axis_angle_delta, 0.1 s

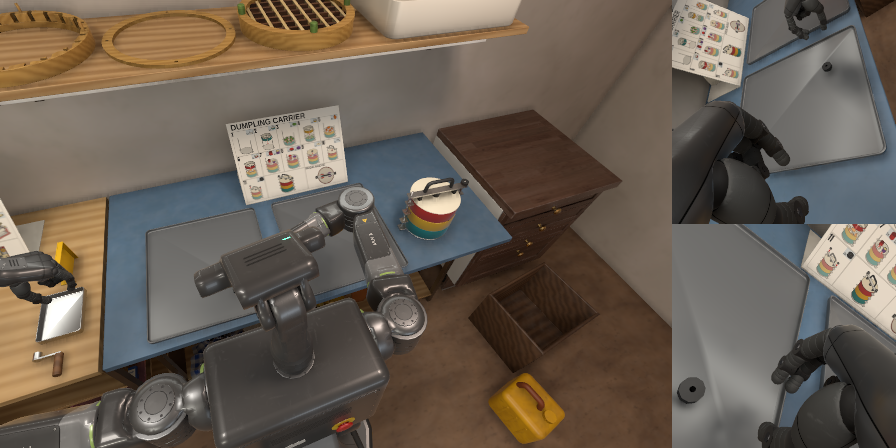R 390 27 94, 0 -1 -100, 99 -14 0, 35, tips 16 22 125, 23 72 126, 6 71 125, -10 40 66, -22 39 59. L 369 447 271, 0 0 -100, -34 94 0, 18, tips 15 -23 124, 15 -70 125, 6 -44 74, -10 -40 66, -22 -40 59. Base. Camera -168 30 985, 57 -26 -78, -36 -93 5

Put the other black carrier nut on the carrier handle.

right position: -0.3 4.4 -1.1; rotation: 0.61 -0.15 -0.77 0.6; gripper: 3.5; thumb: 0.0 0.0 0.0; middle: 0.0 0.0 0.0; ring: 0.0 0.0 0.0; little: 0.0 0.0 0.0
left position: 0.0 0.0 0.0; rotation: 0.69 -0.70 -0.18 0.1; gripper: 1.8; thumb: 0.0 0.1 0.1; index: 0.0 0.0 0.0; middle: 0.0 0.1 -0.1; ring: 0.0 0.0 0.0; little: 0.0 0.0 -0.1
base: 0.0 0.0 0.0
